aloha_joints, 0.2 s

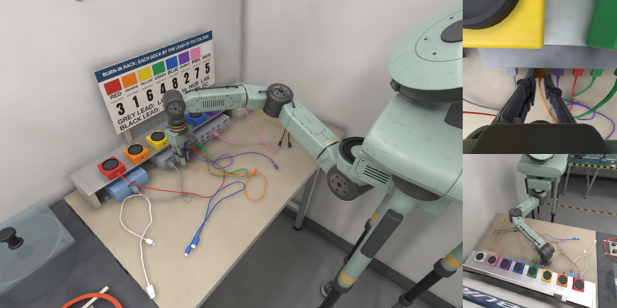R joints 20 106 -89 77 105 -94 57, 781 203 891, 0 0 -100, 2 -100 0, 15. Torso joints 582. Base. Camera 150 638 1582, 49 -56 -67, -76 -66 -1
[0.343, 1.847, -1.554, 1.345, 1.837, -1.648, 0.993, 0.12, 0.582, 0.000, 0.000, 0.000]

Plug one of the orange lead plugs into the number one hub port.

[0.339, 1.845, -1.557, 1.334, 1.832, -1.646, 0.988, 0.07, 0.582, 0.000, 0.000, 0.000]
